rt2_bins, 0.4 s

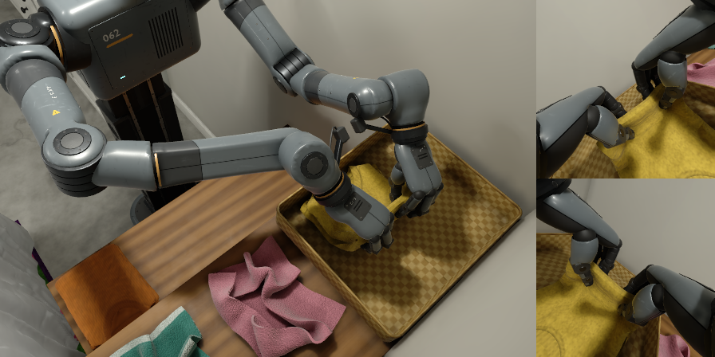R 723 92 1280, 13 17 -98, 97 20 17, 3, tips 18 40 122, 25 60 125, 6 60 124, -13 54 121. L 728 173 1280, 14 -19 -97, -96 20 -18, 3, tips 16 -35 124, 24 -53 125, 6 -54 126, -13 -49 122. Base. Camera 825 -262 2010, -36 33 -87, 64 77 2

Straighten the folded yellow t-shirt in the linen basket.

0 147 128 116 128 134 128 255 128 128 128 128 128 128 128 128 128 128 128 128 147 129 115 126 134 128 255 128 128 128 128 128 128 128 128 128 128 128 128 128 128 128
